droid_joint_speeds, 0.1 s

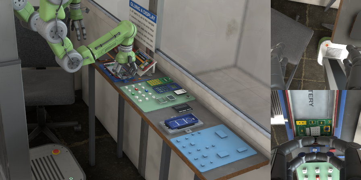R joints -5 -7 20 100 119 149 125, 427 -165 14, 0 0 -100, 100 0 0, 3, tips 19 -9 131, 18 9 130, -18 7 130, -18 -7 130. L joints 23 -37 62 90 66 -155 140, 353 314 78, 0 0 -100, 12 -99 0, 126, tips 18 74 147, 18 -74 147, -18 -74 147, -18 74 147. Torso joints 736. Base. Camera -405 -1746 961, 43 76 -49, 88 -47 5

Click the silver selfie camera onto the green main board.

[-0.01, -0.03, 0.13, -0.03, -0.15, 0.18, -0.14, 0.93, 0.000, 0.000, 0.000, 0.000, 0.011, -0.002, 0.000, 0.020, 0.003, 0.000, -0.019, 0.003, 0.00, 0.01, -0.01, -0.01, 0.00, 0.00, 0.00, 0.00, 0.000, 0.000, 0.000, 0.000, 0.000, 0.000, 0.000, 0.000, 0.000, 0.000, 0.000, 0.000, 0.001, 0.000, 0.000, 0.00]
